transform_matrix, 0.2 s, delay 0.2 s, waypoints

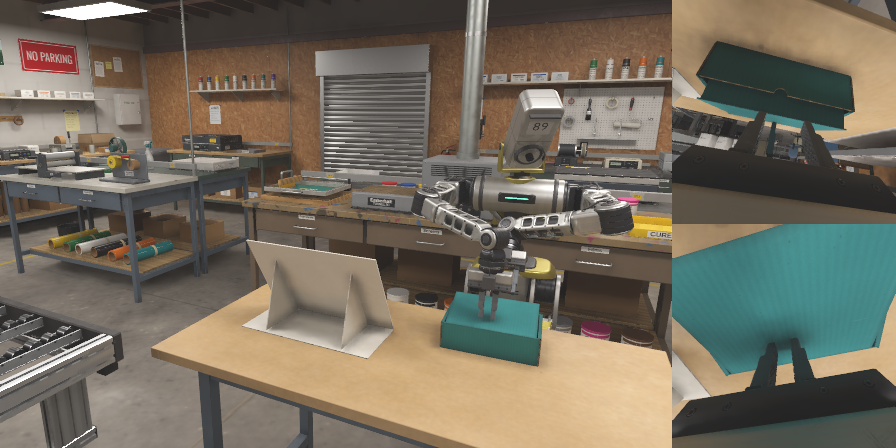R 540 -24 102, 11 0 -99, -1 100 0, 20. L 405 0 132, 70 1 -72, -1 100 0, 50. Base. Camera 1789 98 638, -88 -41 -23, -42 91 0
right matrix: -0.994 -0.006 0.108 0.540 -0.006 1.000 -0.001 -0.024 -0.108 -0.002 -0.994 0.102; gripper: 0.020
left matrix: -0.716 -0.010 0.698 0.405 -0.009 1.000 0.005 0.000 -0.698 -0.002 -0.716 0.132; gripper: 0.050
base: 0.000 0.000 0.000

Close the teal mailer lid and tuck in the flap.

right matrix: -0.994 -0.006 0.107 0.539 -0.007 1.000 -0.001 -0.023 -0.106 -0.002 -0.994 0.096
left matrix: -0.718 -0.010 0.696 0.435 -0.009 1.000 0.005 -0.001 -0.696 -0.003 -0.718 0.120
base: 0.001 0.000 0.000
